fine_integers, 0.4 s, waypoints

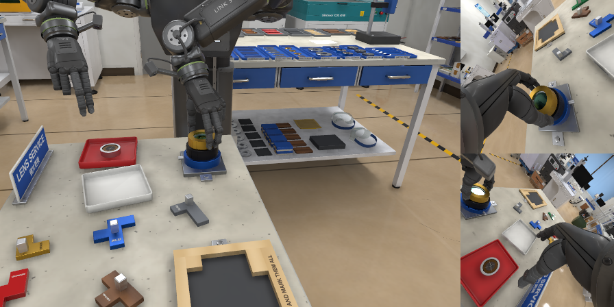R 553 -181 144, 0 1 -100, 87 50 0, 81, tips 12 -10 103, 20 88 105, 5 90 106, -8 34 56, -18 33 50. L 534 49 67, 0 0 -100, -79 -61 0, 63, tips 13 -1 105, 20 -77 105, 6 -77 105, -8 -33 55, -18 -33 50. Base. Camera 1191 106 381, -88 0 -47, -1 100 3
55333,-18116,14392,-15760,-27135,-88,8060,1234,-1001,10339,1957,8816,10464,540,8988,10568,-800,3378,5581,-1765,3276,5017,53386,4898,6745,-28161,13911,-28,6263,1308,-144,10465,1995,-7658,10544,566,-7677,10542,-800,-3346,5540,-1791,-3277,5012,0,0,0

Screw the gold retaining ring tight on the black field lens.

55339,-18078,14419,-15759,-27139,-95,8060,1240,-1011,10351,1960,8931,10420,535,9007,10565,-803,3384,5594,-1791,3324,4938,53363,4845,6778,-29161,11593,19,3923,1343,-1354,10465,1937,-6946,10553,567,-6919,10550,-800,-3346,5440,-1738,-3256,4941,-5,5,0
